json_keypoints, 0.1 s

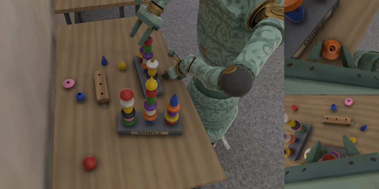R 519 -2 244, 62 13 -77, 20 -98 -1, 58. L 372 37 22, 15 -62 -77, -97 -24 0, 49. Base. Camera 768 720 826, -22 -58 -78, -93 36 0
{"right": {"points": [444.2, -18.2, 336.7, 511.4, 36.0, 244.7, 526.7, -40.1, 243.8]}, "left": {"points": [352.9, 111.6, 113.6, 337.9, 28.4, 21.7, 405.1, 45.3, 21.5]}, "base": [0.0, 0.0, 0.000]}

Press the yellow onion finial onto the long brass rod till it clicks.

{"right": {"points": [468.9, -40.1, 329.8, 526.4, 24.1, 237.7, 553.8, -48.6, 236.8]}, "left": {"points": [353.2, 109.7, 117.7, 339.9, 26.7, 25.7, 404.7, 43.5, 25.5]}, "base": [0.0, 0.1, 0.000]}
